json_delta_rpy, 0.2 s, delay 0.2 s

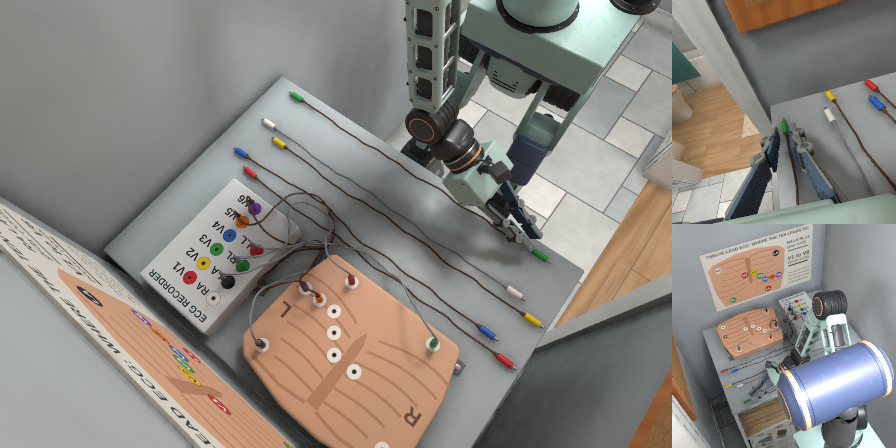R 379 220 40, 2 82 -58, 100 -2 0, 18. Base. Camera 800 171 828, -28 -28 -92, -61 79 -5

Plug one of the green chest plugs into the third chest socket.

{"arm": {"position": {"x": 0.1, "y": 6.8, "z": -9.2}, "rotation": {"roll": 0.0, "pitch": 0.1, "yaw": 0.1}}}
